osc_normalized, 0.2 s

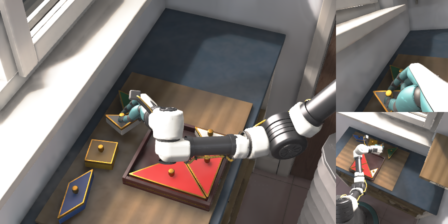R 584 -431 90, 66 -33 -67, -45 -89 0, 3, tips 15 35 124, 16 60 125, 6 44 64, -10 41 57, -21 40 52. Base. Camera 678 507 1084, -16 -67 -72, -97 23 0

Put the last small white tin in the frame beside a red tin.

[-0.077, 0.084, 0.148, 0.003, -0.005, 0.228, 1.00, 0.000, 0.000, 0.000, 0.000, 0.000, 0.000, 0.000, 0.007, -0.004, 0.000, 0.000, 0.000, 0.000, 0.000, 0.000, 0.000, 0.000, 0.000]
